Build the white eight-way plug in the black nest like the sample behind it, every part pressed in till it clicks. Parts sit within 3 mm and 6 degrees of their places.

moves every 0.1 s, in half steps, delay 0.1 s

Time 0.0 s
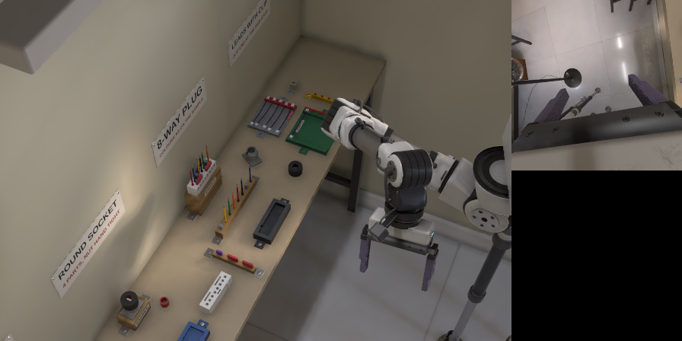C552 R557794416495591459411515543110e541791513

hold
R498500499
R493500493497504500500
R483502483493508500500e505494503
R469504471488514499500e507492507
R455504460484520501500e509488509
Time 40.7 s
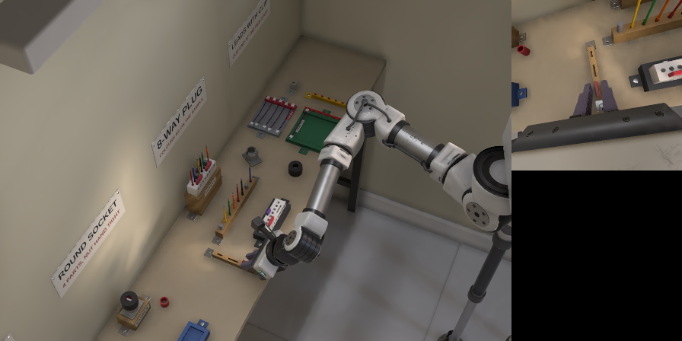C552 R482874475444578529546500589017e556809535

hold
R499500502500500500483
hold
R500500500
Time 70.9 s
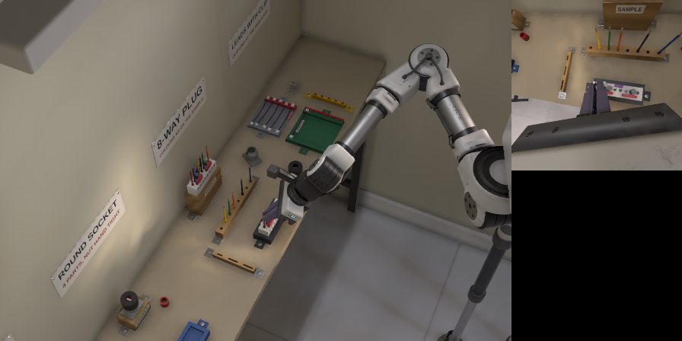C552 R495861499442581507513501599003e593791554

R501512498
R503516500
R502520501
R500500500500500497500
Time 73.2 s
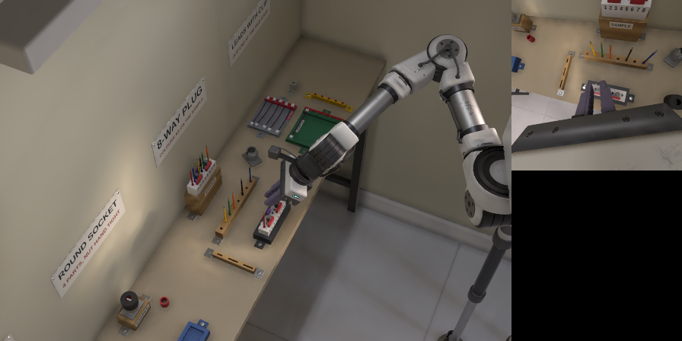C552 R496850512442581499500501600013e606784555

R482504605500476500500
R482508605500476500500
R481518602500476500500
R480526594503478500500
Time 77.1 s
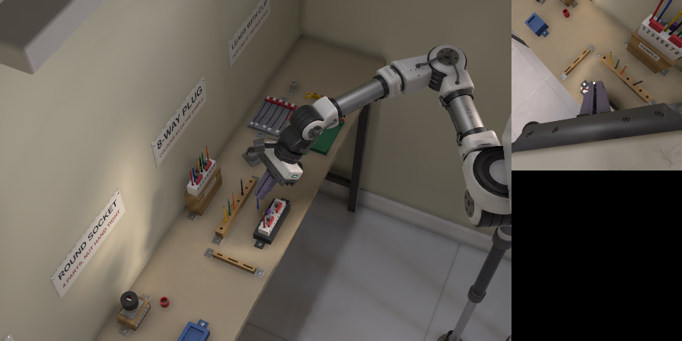C552 R493849504450581468448501585003e605795558

R514522490
R503512500
hold
R500502500
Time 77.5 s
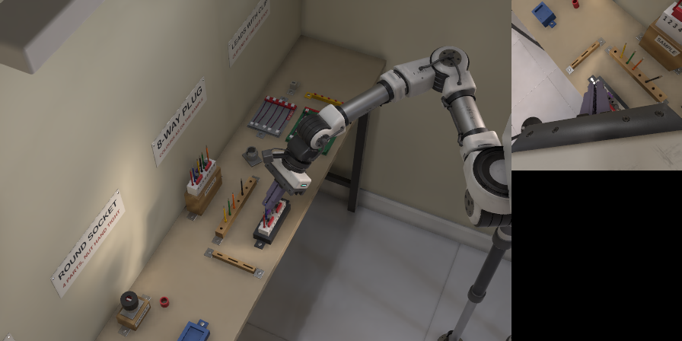C552 R496853502451581468446501584003e606796558

hold
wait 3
R500502500
R500506500
R500510500
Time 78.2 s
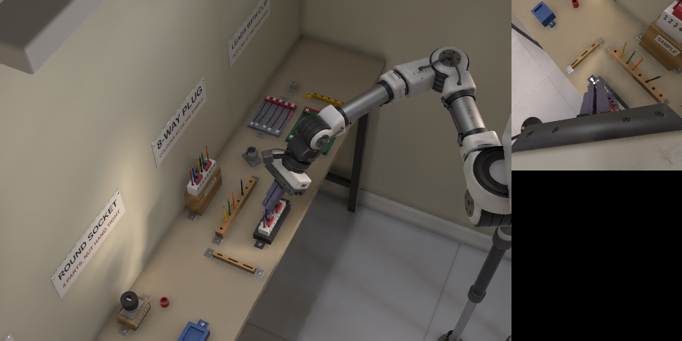C552 R496853502451581468446501584003e606796558

R500512500
R500512500
R500512500
R501512498
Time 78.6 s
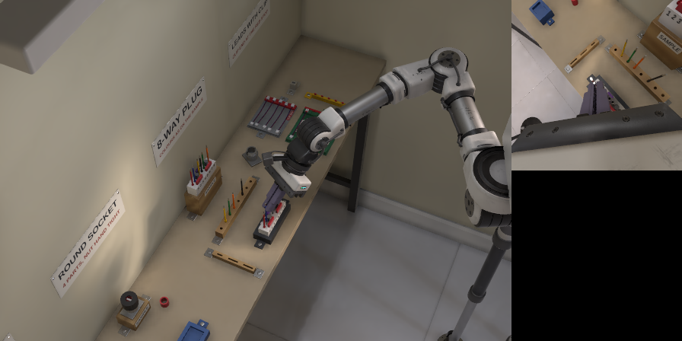C552 R496856502451581468446501584003e606797558

R501512498
R501512498
R500512500
R500512500
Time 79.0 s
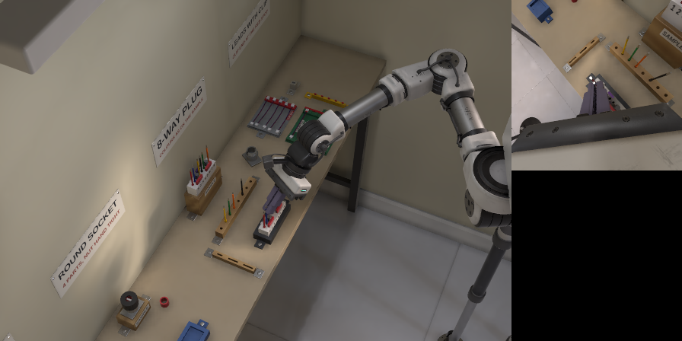C552 R496858501451581468446501584003e606798558

R500512500
R500512500498500499500
R500512500
R501512498
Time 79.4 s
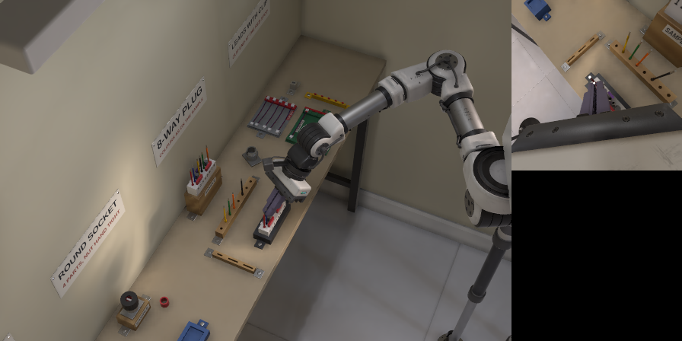C552 R496860502451581467446502584003e605800558

R501518498
R501522498
R500502500501500498500
hold
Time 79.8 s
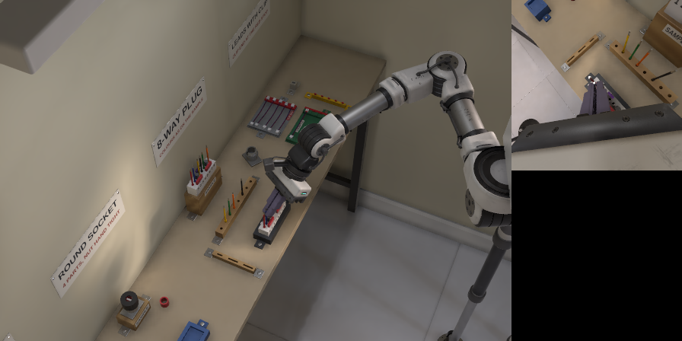C552 R496861502450580467447501585003e606800558

hold
hold
hold
hold
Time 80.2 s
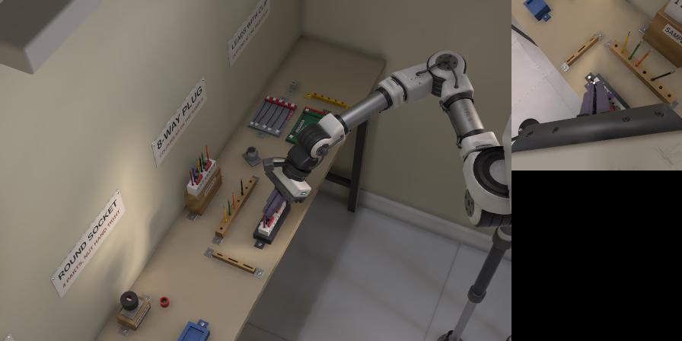C552 R496861502450580467447501585003e606800558

R501502498498498499510
hold
hold
R501502498501500498500
hold
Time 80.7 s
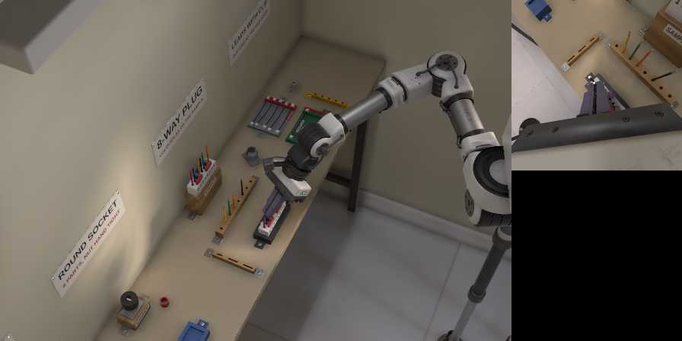C552 R496861501451580467446502584012e606800558

hold
hold
hold
R504474505500504500500
R504450508500510500500
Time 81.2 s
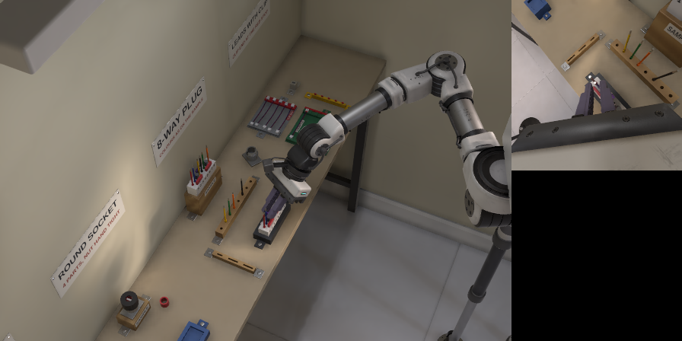C552 R496859502451581467447502585013e606799558

R495444511500522500500
R481456509500532500500
R465472507500538500500
R455484507500540500500
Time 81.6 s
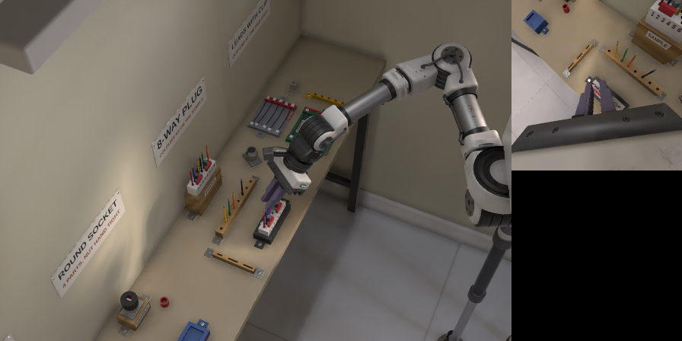C552 R494851503446581476461502592013e605789556

R451496507500540500500
R449502506500540500500
R450508504500540500500
R450512504500540500500e439488479
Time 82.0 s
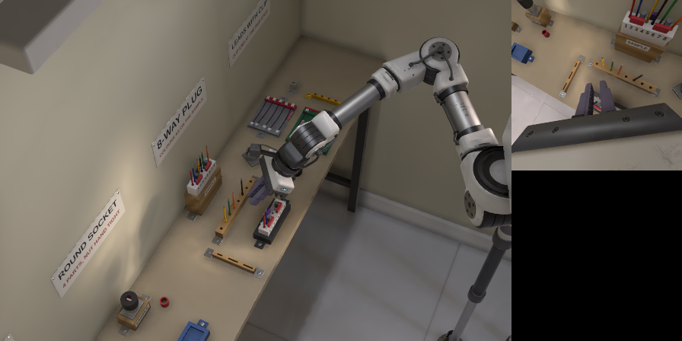C552 R484850504442581492489502599013e593785553

R455518505500540500500
R460526504500538500500
R472532502500530500500
R480534503500520500500
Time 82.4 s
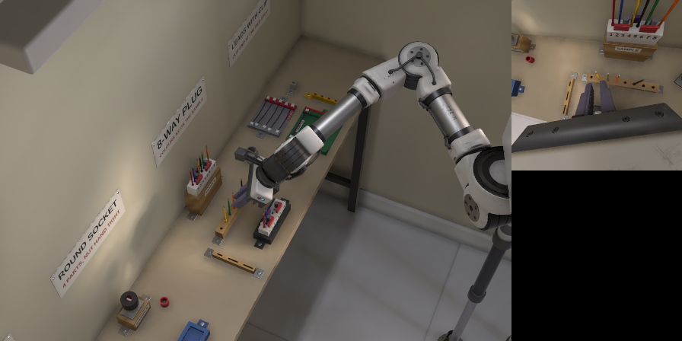C552 R475854505443581508516502599013e581786549

R489524502
hold
R500504500
R501502498500500500500
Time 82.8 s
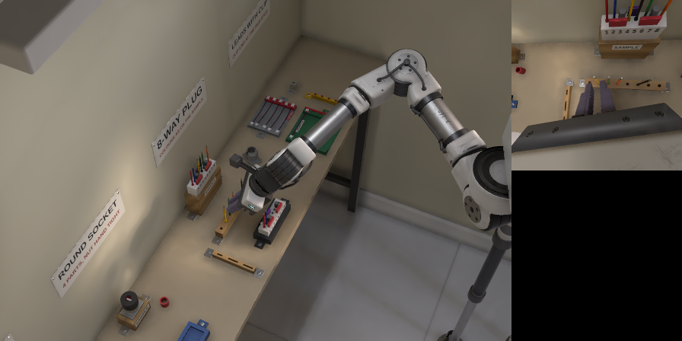C552 R473858506443581511522502598013e579788548

hold
hold
hold
R492512501
R483524503501500498500
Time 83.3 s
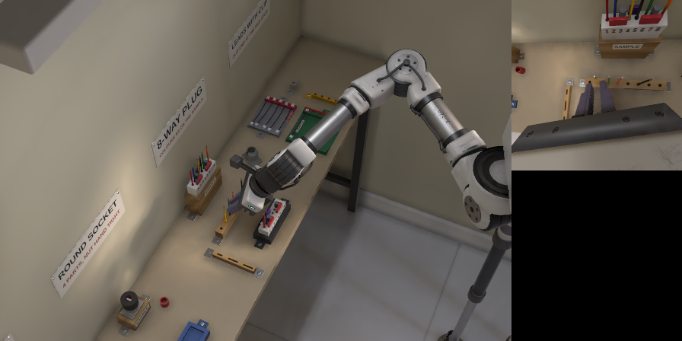C552 R473859506443581511522502598013e578789548

R480528503
R485522504
R492512501
hold
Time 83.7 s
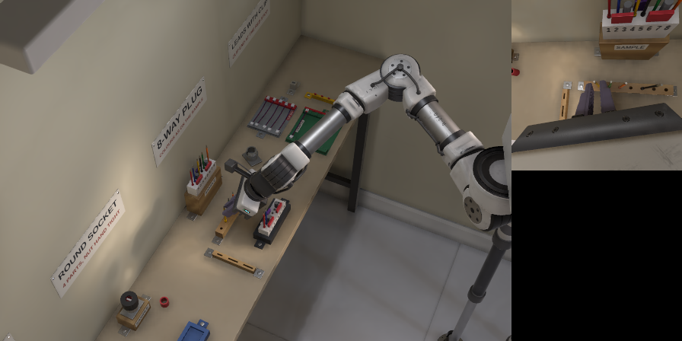C552 R470864506444582512522501598013e575792547

hold
R500500500500500500487
hold
hold
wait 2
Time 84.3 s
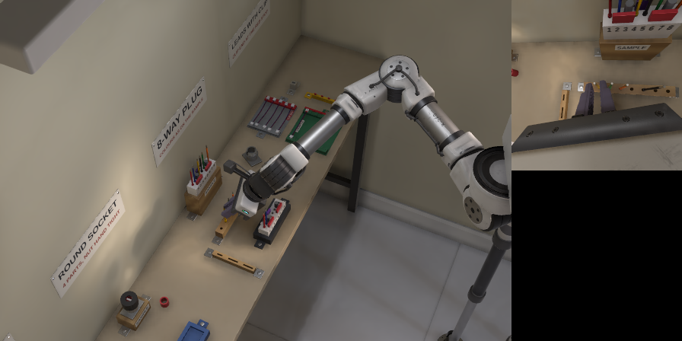C552 R469864506444582512522501598003e575792547

hold
hold
hold
R502476501
R503450502
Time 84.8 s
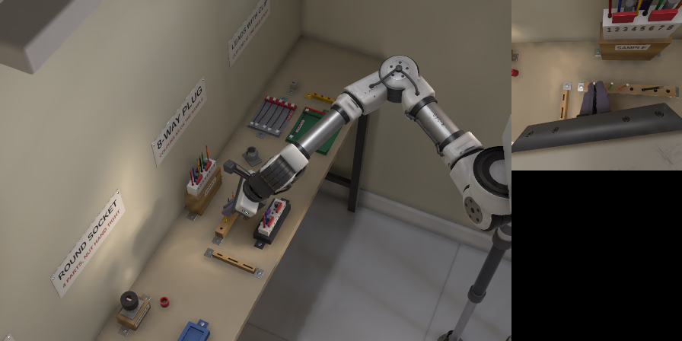C552 R470861506444582512522501598003e575791547

R514426505502498501500e526450501
R529424508500496500500
R556440515500494500500
R579464517500492500500
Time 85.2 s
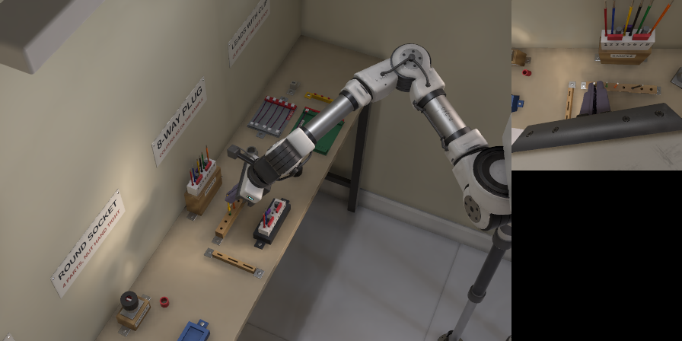C552 R476848508443582510520501598003e584782548

R593486515500492500500
R594498506500494500500e590518532
R583510490500494500500e567534526
R564522479500494500500e544526517
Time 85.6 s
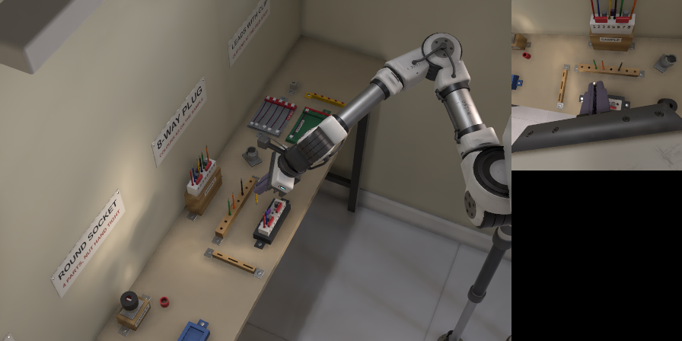C552 R494847509442581508515501599003e601783554

R536532481
R515538489
R502530497
R500514500
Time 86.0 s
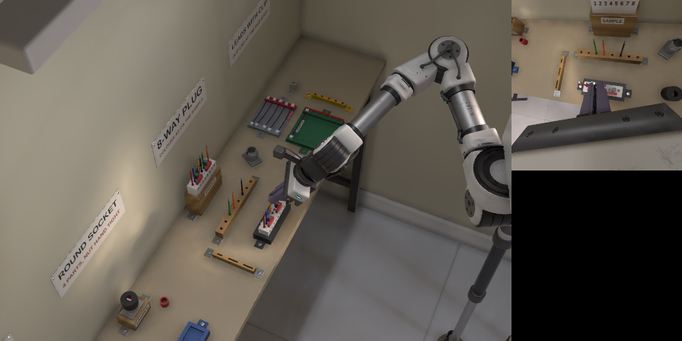C552 R499854506442581507513500599003e603787556

R500504500
hold
hold
hold
R499500502498500499500
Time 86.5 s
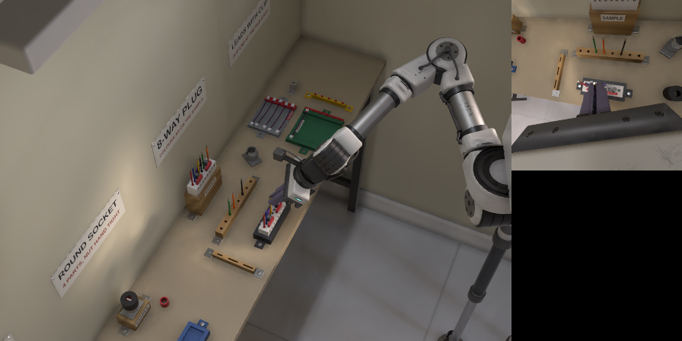C552 R499854506442581507513500599003e603787556

R499502502
R499506502
R500510500
R498512499
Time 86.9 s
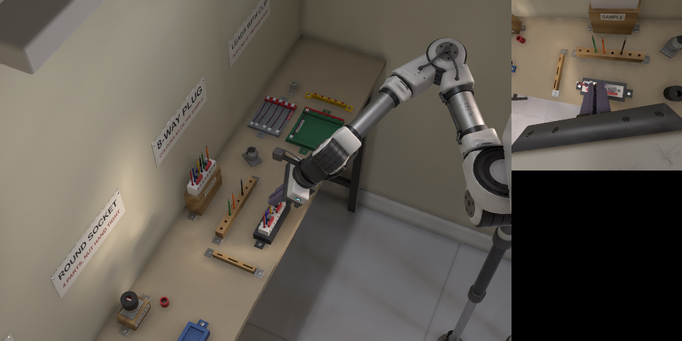C552 R499855507443582507513501599003e603788556

R498512499
R500512500
R503512500
R501512498
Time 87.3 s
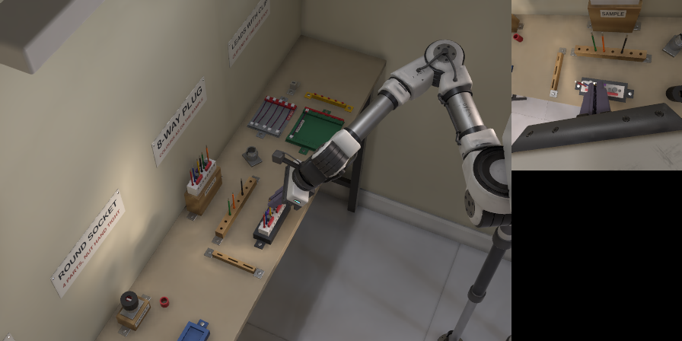C552 R499858507443582507513501599003e602790556

R500512500
R500512500
R500514500
R500512500
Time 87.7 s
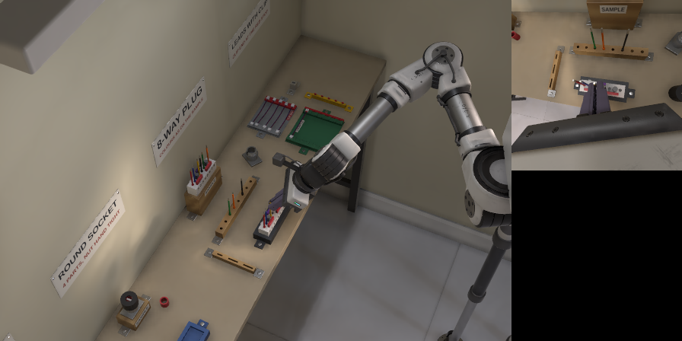C552 R499860507443582507513501599003e602791556

R500512500
R501514498
R501518498
R500502500500500500500
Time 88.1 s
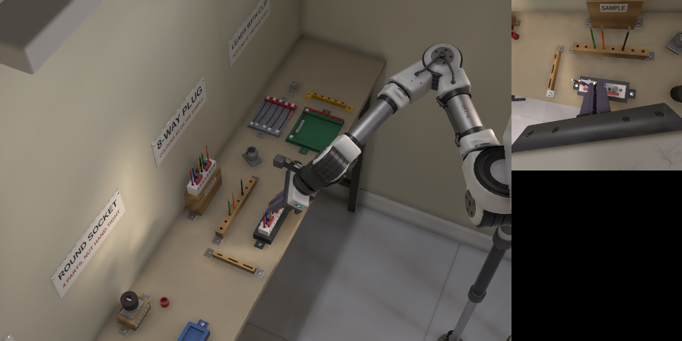C552 R499861507442581507513501599003e602793557

R500500500500500497500
hold
hold
hold
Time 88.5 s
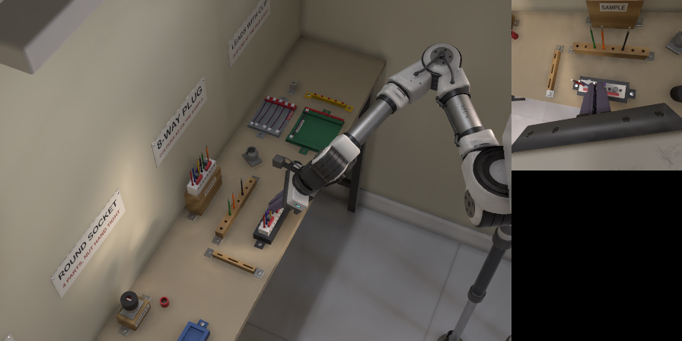C552 R499861507442581507513501599003e601792557

hold
R501500498498500499510
hold
hold
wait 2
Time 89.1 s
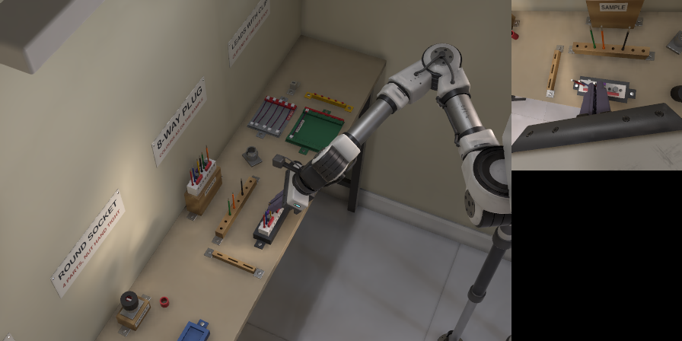C552 R499861506443582507513501599013e601792557

hold
hold
hold
R506476502500498500500
R508452506500494500500
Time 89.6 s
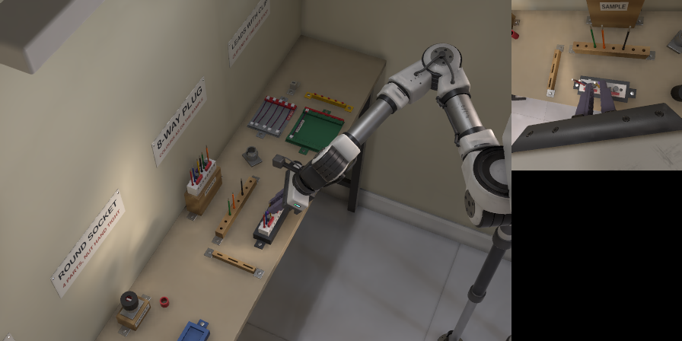C552 R499860507443582506513501599013e602791556

R497440525500488500500
R481450548500480500500
R462474567500472500500
R450496577500470500500
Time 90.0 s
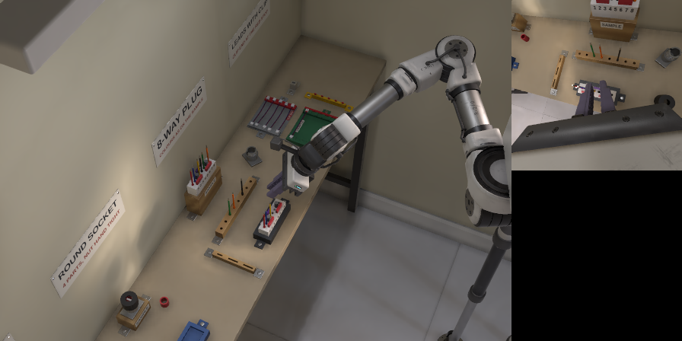C552 R496850515442582498499502600013e608786556

R444518578500470500500
R447530568502470501500
R460538543502478501500
R476538520502486501500
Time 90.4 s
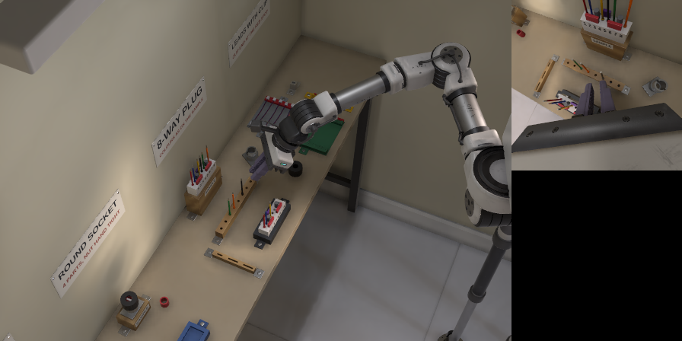C552 R485855528443581487480502598013e605795558

R488526506
R496514502
hold
R501502498
